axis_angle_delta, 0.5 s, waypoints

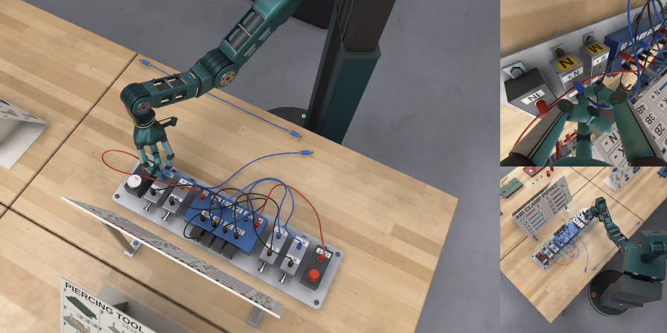R 484 412 91, -21 65 -73, -23 69 68, 17, tips 0 29 105, 9 5 152, -9 5 152. Base. Camera 272 968 1233, -4 -44 -90, -100 4 2

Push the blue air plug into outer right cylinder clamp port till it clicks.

position: -0.1 0.4 -0.3; gripper: 0.2; thumb: 0.0 -0.1 -0.1; index: -1.2 -0.7 -0.7; middle: 1.2 -0.7 -0.7
base: 0.0 0.0 0.0
